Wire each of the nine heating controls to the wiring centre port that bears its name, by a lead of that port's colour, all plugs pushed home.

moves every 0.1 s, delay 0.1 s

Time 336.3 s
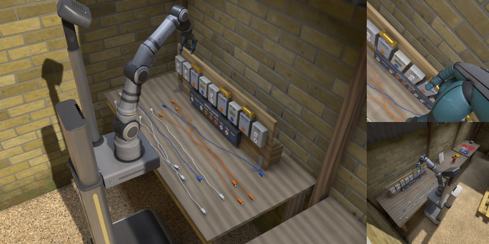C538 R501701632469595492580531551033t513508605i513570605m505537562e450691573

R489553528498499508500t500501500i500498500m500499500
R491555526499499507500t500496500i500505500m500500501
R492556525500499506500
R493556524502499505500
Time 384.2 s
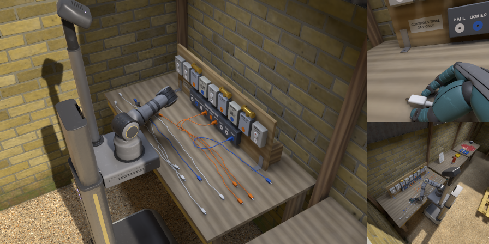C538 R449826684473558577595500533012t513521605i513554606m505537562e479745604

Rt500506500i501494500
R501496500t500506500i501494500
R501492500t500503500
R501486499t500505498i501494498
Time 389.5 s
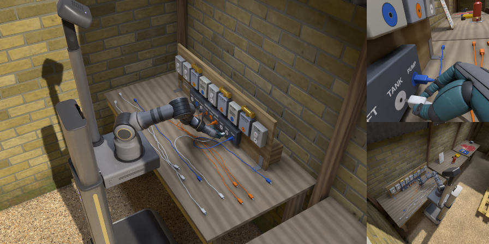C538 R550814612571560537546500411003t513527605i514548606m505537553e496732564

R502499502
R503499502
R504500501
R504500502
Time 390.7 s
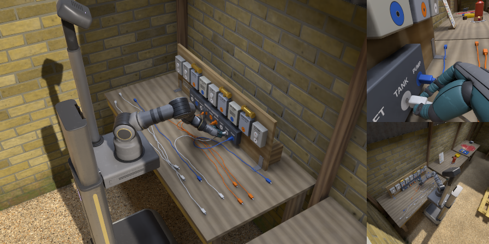C538 R552814614570560537547500412004t513527605i514548606m505538552e496732564

R508500506t506529486i506471484
R509501508i505470483
R511501509m500500499
R512501509t504528487
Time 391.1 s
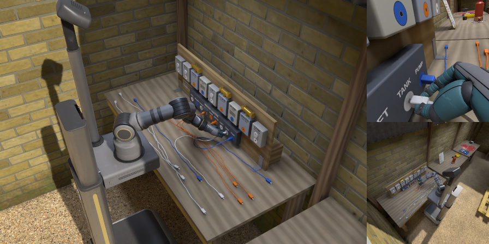C538 R553814614571561537546500411002t511529604i513549606m505538553e496733565

R512501509
hold
hold
hold
R505500504t503515495i503484494
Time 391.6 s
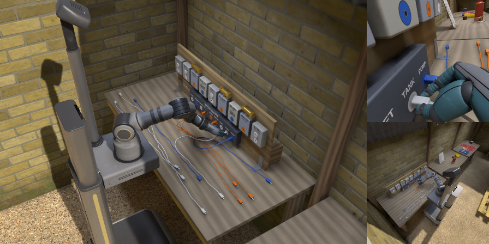C538 R554813615571561537546500411002t510529604i513549606m506538553e496734566

R502499501t501500500i500499500
R501499500t500499500i500501500
R500500500t500498500i500501500
R498500499t500498500i500501500
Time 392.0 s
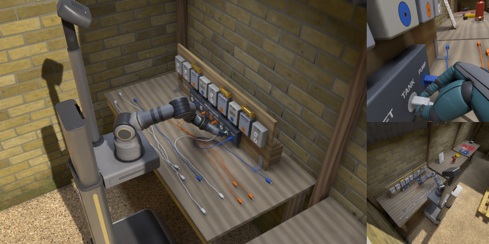C538 R554813615571560537547500411005t509527604i513551606m506538553e496733565

R495499498t501498500i500502500
R490492494t502492500i500509499m500499504
R483484491t502487500i500515498e496485489
R474478490500497500500t502483500i500517498m500499507
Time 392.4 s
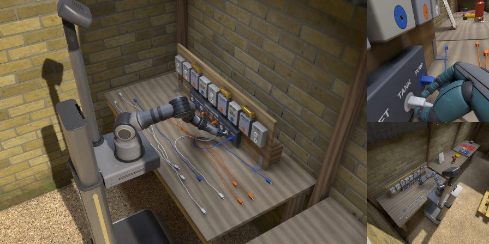C538 R550811613570560537547500412015t511520604i513559606m506537555e495730564

R468477493500493500500i500513499
R465483502500487500500t501493500i500506500m500500505
R467490511500482500500
R470497518500480500500
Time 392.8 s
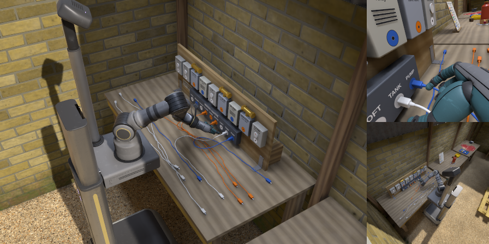C538 R539804613566560545557500418032t512509604i513571605m506536561e492722560

R472500521501479500500m500500501
R473501522501479500500e497495497
R473501521501478500500e497496496
R474501521500479500500e498497497
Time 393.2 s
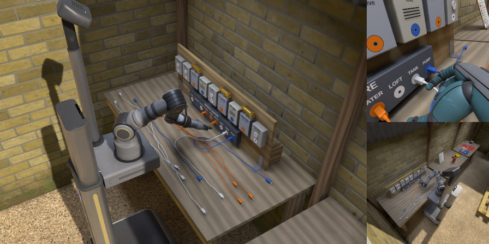C538 R527804622549559563579500438033t512508604i513571605m506536562e490718558

R473502521500479500500
R474502522500479500500
R474502522501478501500
R474501522501478501500
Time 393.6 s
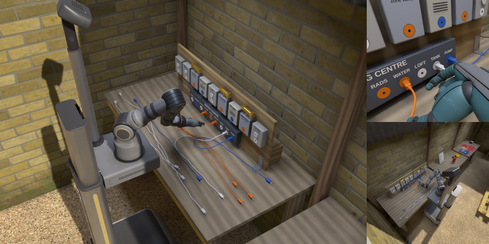C538 R517805629533560573591500459033t512508604i513571605m505536562e489717558

R474501521501478500500
R474501522501479500500
R474502522501479500500
R474502522500479500500
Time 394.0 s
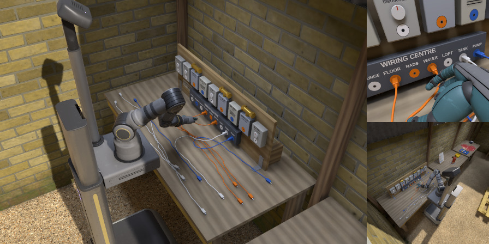C538 R505805639508559581599501489033t512508604i513571605m505536562e489717559

R475501522500478500500
R475501523501478500500
R475502523501478500500
R475503522501479500500e506510500
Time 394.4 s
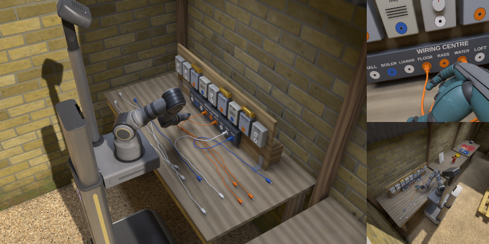C538 R496806646489558580599500514033t512508604i513571605m505536562e489718559

R475504522500479501500
R476507521500479501500
R477509521501478500500
R479513520501479500500
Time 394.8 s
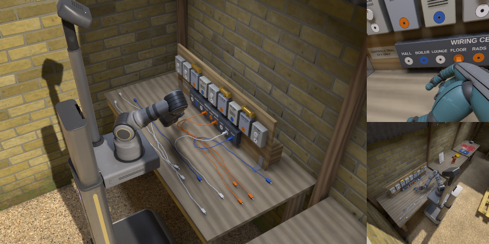C538 R484809656464558573590501543033t512508604i513571605m505536562e492723561

R480515519501479500500
R481518518501479500500
R483520516501480500500
R487518513500484500500
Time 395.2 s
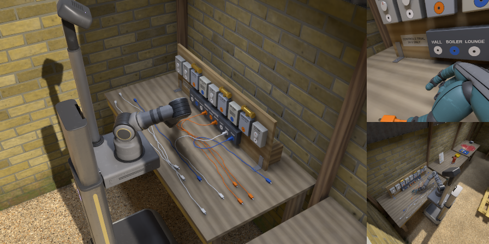C538 R476815662446557562575500566033t512508604i513571605m505536562e497735562

R491514509500488500500
R495508505500493500500
hold
hold
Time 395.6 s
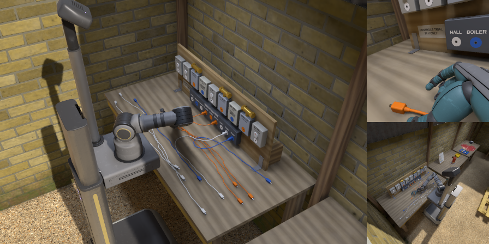C538 R473819664439557555567500574033t512508604i513571605m505536562e498742562

hold
R494501505500499500500t501506500i500494500
R489503511
R484506516
R483508517500499500500t500504500i500495500
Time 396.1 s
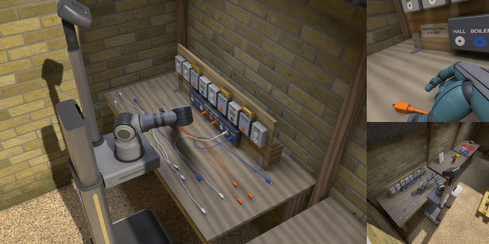C538 R470820667439557554567500575026t513513604i513566605m505536562e498743566

R485511514t500504500i500495500
R490512510
R494511505t500503500i500496500
R498508502t500504500i500496500
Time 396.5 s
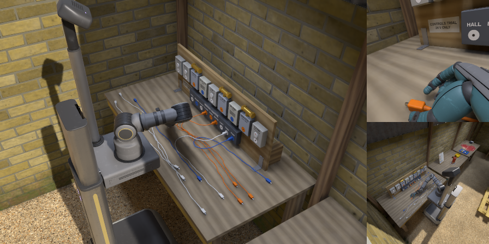C538 R465824672438557554566500575020t513516604i513561605m506536562e497746573

R500505500
Rt500504500i500496500
Rt500504500
Ri500497500
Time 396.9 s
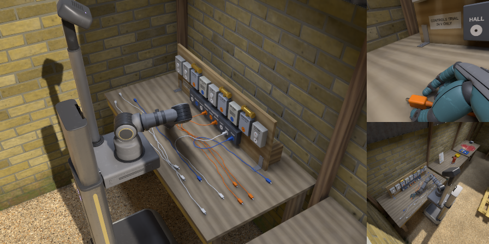C538 R465826672438557554566500575014t513520604i513557605m506536562e497747573

Rt500504500i500496500
R500499499t499504500
R500496500t499504500i500496500
R500492500t499504500i500496500
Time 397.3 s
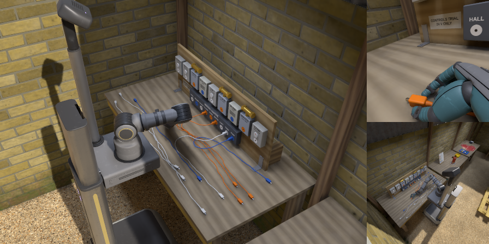C538 R465826672439558554566500575008t513524604i513553605m506536562e497747573

R500486500t500504500i500496500
R500481499t500504500i500496500
R500477499t501503499i501497499
R500477500t501507498i501493498m500500498
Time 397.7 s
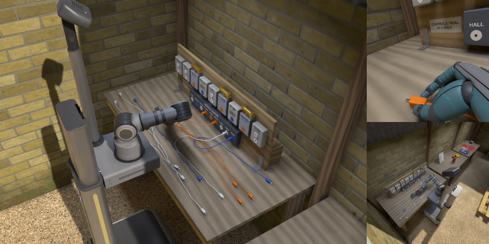C538 R465821672439558554566500575004t512527605i513551606m506536562e496741573

R501484500t501510496i502490496m500500497
hold
Rt501511497i502489496m500500497
R500499499m500500497
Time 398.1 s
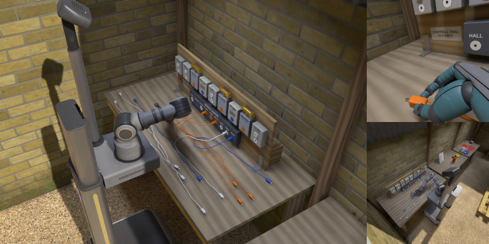C538 R465816672439558554566500575003t513527604i514549605m506536559e496738572

hold
Rm500500497
R501498500
R504493499500504500500
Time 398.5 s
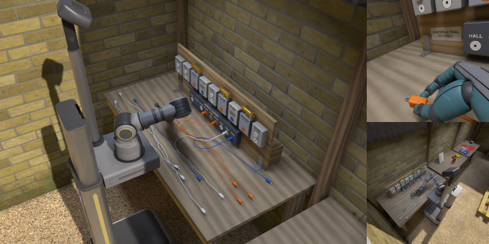C538 R465816672439558554566500575003t513528604i514549605m506537556e496737572

R508486497500509500500m500500498
R513478494499514500500
R517471493499518500500
R519468492499520500500i501490497m500501499
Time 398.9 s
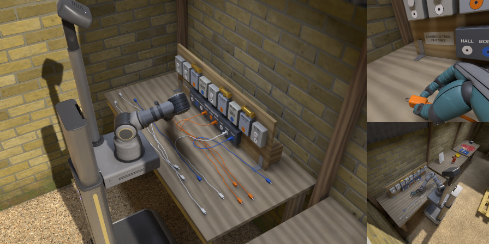C538 R467811671444558559573500568003t513528604i514549605m506537554e494731572

R519468491499521500500
R519469491499521500500
R520470491499521500500
R521473490499521500500
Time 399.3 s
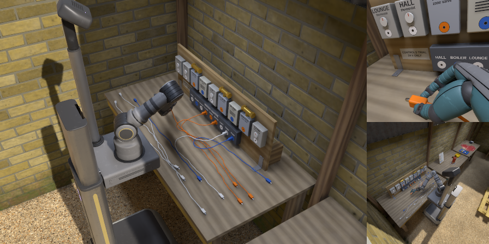C538 R475799669461559571588501547003t513528604i513550605m506538553e485715572

R521476489499521500500
R522479488499521500500
R522482487499522500500
R523486486499522500500
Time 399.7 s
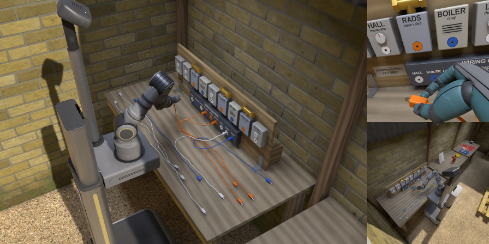C538 R485789665484560579598502518003t513528604i513550605m506538553e473702572

R523490484499521500500
R524495483499521500500
R526499481499522500500
R526504480499522500500
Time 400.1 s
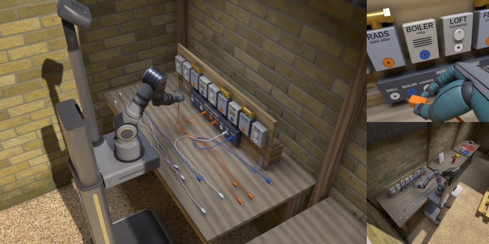C538 R494786659506560579600502490003t513528604i513550605m506538553e468699573

R527508478499521500500
R527512478499521500500
R528514479499521500500
R527517481498522500500e518518510
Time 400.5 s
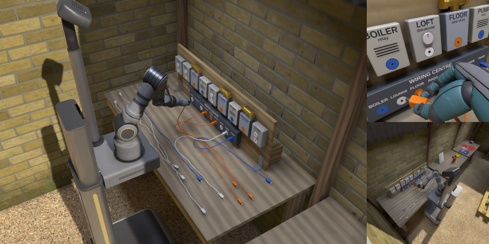C538 R505789651528561574593502463003t513528604i513550605m506538553e471702576

R527518485498522500500
R526521490499521500500
R526523494499521500500
R525526498499521500500
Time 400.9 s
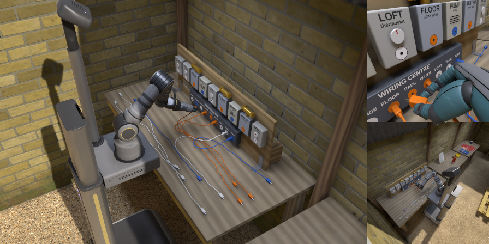C538 R514796646545563564581501442003t513528604i513550605m506538553e477708580

R525527501499521500500
R524528504499521500500
R523528505499520500500
R518524504499516500500
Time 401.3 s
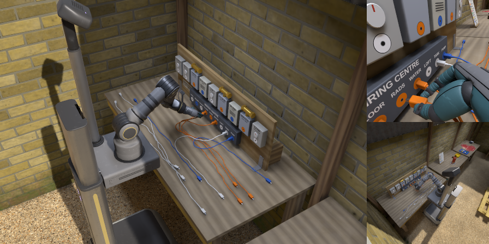C538 R525807646562564546560500420003t513528604i513550605m506538553e483725591

R513517503500512500500
R508509501500507500500
hold
hold
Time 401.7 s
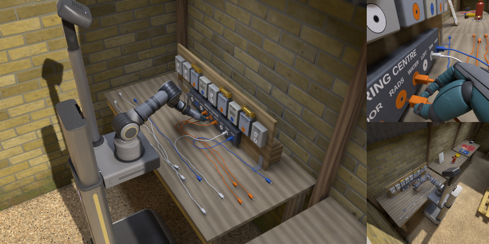C538 R530813647568564536547500412003t513528604i513550605m506538553e483732595

hold
hold
R501499500500499501500
R501498501500498501500
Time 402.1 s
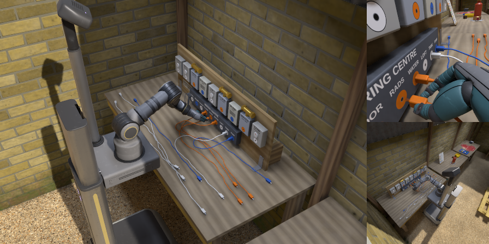C538 R530813647568564536548500412003t513528604i513550605m506538553e483732595

R502498502
R503499502
R504500502
R504500501
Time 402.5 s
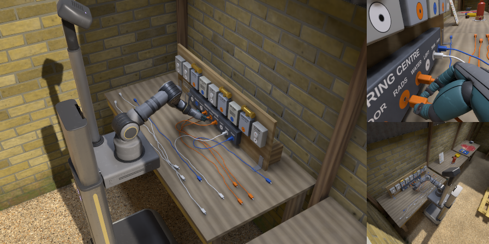C538 R531813648567565537549500413003t513528604i513550605m506538553e483732595

R504499502
R505499502
hold
hold
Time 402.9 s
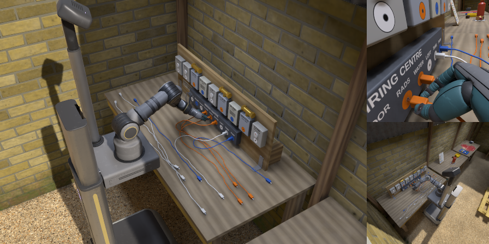C538 R532813649567565537549500413003t512528604i513550605m506538553e483733595

R503500501500500500500
hold
hold
R504500502t503513496i502486495
R505501504t504521491i504478489
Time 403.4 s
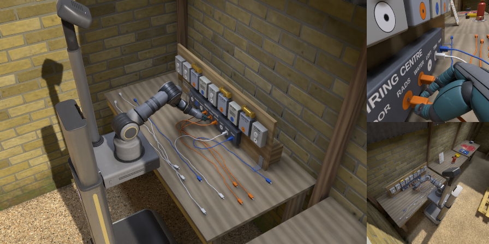C538 R532813649567565537549500413003t511528604i513550605m506538553e483733595

R507501506t506527487i506473485
R510501507i506472485
R512501508
R512501508
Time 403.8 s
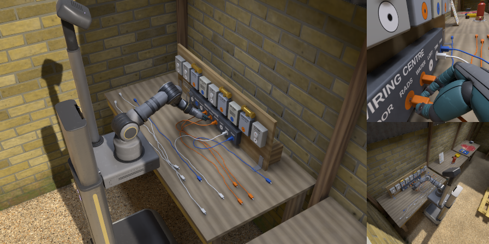C538 R533813649567565537548500412001t511530603i513550605m506538553e483734596

R512501508t506526488
hold
hold
hold
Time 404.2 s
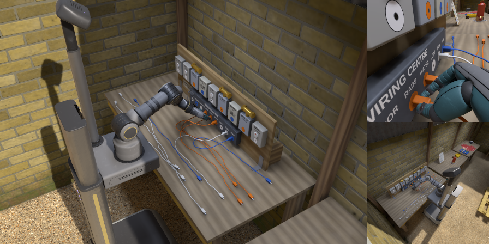C538 R534813650567565536548500412001t510530603i513550605m506538553e483735596

R505500503t503514495i503485494
R502499501t501500500i500499500
R501500500t500499500i500501500
R500500499t500498500i500501500
R498500498t500498500i500501500
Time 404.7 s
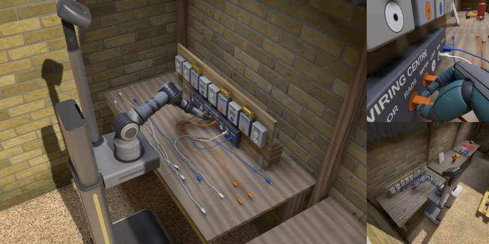C538 R534813650567565537549500413004t509528604i513553606m506538553e483734596

R496498497t500498500i500502500
R490492494t502491500i500508499m500500502
R483485491t502486501i500514500m500497504
R475479488500499500500t503482501i500516500m500498506
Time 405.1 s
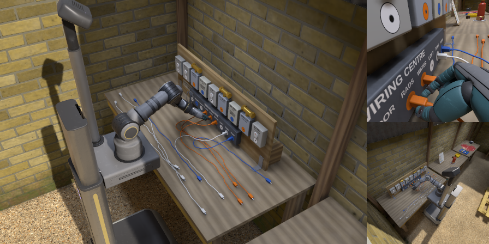C538 R531811649567565537549500413011t510523604i513557605m506537554e483730595

R467477488500496500500m500499506e495473487
R457482492501491500500m499501505
R450490496501487500500
R445497501501483499500
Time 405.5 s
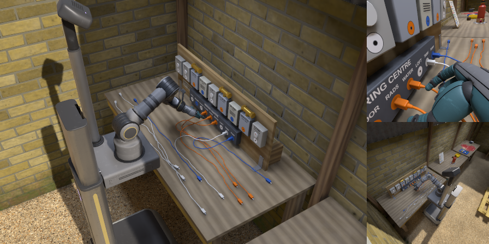C538 R520805645565564541553500415032t512509605i513570605m506536560e481722591

R443501504501481499500
R442502506501479499500m500500501
R442503506502479500500
R443503506502479500500e490498510
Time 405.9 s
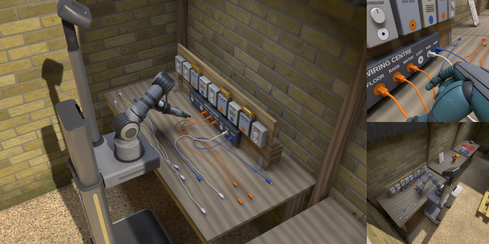C538 R496804647552563558574501433033t512508605i513571605m505536562e475716593

R443503506502480500500e490502513
R443503506501480499500e489504515
R443503506501479499500
R443504506501479499500
